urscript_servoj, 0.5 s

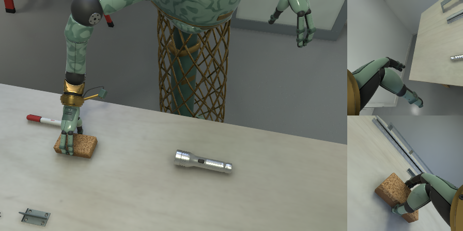R joints 131 80 -51 83 -53 49 21, 180 -578 925, 17 -16 -97, 71 -67 24, 58, tips 13 5 105, 17 76 107, 3 76 105. L joints 141 4 72 98 102 71 -91, 377 -38 1231, 0 0 -100, -100 0 0, 81, tips 13 10 103, 18 -89 104, 3 -89 105. Torso joints 831. Camera 723 -573 1675, -50 32 -80, 54 84 0
servoj([2.2886, 1.3938, -0.8845, 1.4534, -0.9212, 0.8511, 0.3737]) # right
rq_move(70) # right
set_thumb([0.013, 0.005, 0.105]) # right
set_index([0.017, 0.076, 0.107]) # right
set_middle([0.003, 0.076, 0.105]) # right
servoj([2.4661, 0.0752, 1.2499, 1.7077, 1.7877, 1.2449, -1.5833]) # left
rq_move(0) # left
set_thumb([0.013, 0.010, 0.103]) # left
set_index([0.018, -0.089, 0.104]) # left
set_middle([0.003, -0.089, 0.105]) # left
set_torso([0.831])

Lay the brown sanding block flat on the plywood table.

servoj([2.2804, 1.2165, -1.0366, 1.5849, -0.8915, 0.9646, 0.5074]) # right
rq_move(121) # right
set_thumb([0.014, 0.034, 0.100]) # right
set_index([0.018, 0.061, 0.106]) # right
set_middle([0.003, 0.063, 0.103]) # right
servoj([2.4675, 0.0750, 1.2509, 1.7093, 1.7883, 1.2455, -1.5817]) # left
